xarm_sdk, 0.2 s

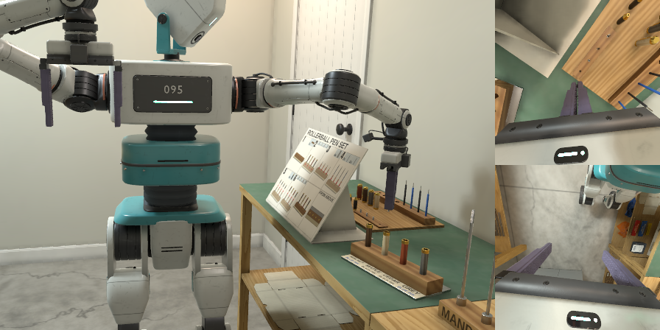R 349 -200 351, 0 0 -100, 0 100 0, 128. L 162 636 82, 0 0 -100, -77 64 0, 4. Base. Camera 1437 -66 486, -96 20 -21, 20 98 3
right.set_servo_cartesian([349.4, -200.4, 350.6, 180.0, 0.0, 180.0])
right.set_gripper_position(850)
left.set_servo_cartesian([162.1, 636.4, 82.2, 179.9, 0.1, -130.0])
left.set_gripper_position(27)
base.move(0.0, 0.0, 0.0)

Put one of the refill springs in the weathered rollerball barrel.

right.set_servo_cartesian([349.7, -200.0, 350.6, 180.0, 0.0, 180.0])
left.set_servo_cartesian([205.6, 651.8, 98.2, 179.9, 0.1, -122.0])
left.set_gripper_position(3)
base.move(0.2, 0.0, 0.0)
